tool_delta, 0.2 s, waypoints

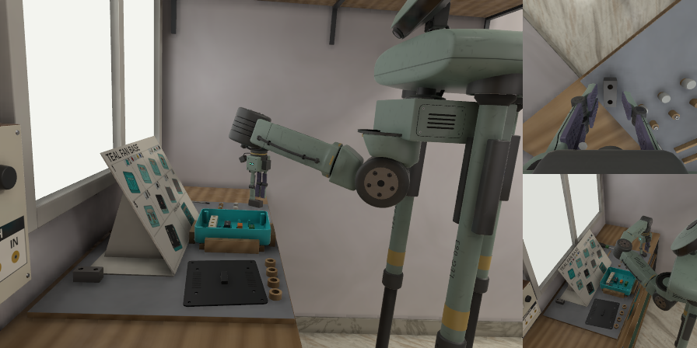R 0 323 1294, 0 100 0, -57 0 -82, 40. Base. Camera 1144, 1 19 98, 100 -6 0

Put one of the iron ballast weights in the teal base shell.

R499500514500500501500 B500500500
